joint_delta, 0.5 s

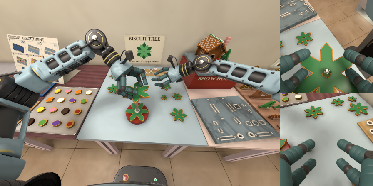R joints 105 51 -106 99 -50 38 -131, 553 -69 130, 28 75 -60, 94 -34 1, 35, tips 19 -26 131, 19 25 131, -19 26 131, -19 -26 131. L joints 88 42 -72 100 -46 81 -148, 392 20 198, -37 -67 -64, -87 49 0, 49, tips 19 33 119, 19 -32 122, -19 -39 122, -19 40 123. Torso joints 581. Base. Head 3 47. Camera 133 4 461, 68 4 -73, 5 -100 0

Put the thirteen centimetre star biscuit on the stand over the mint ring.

R501500500500501501500500i500500500m500500500r500501499 L399523441529430423415499t500500500i500500500m500508499r500491499 B500500500 E501500
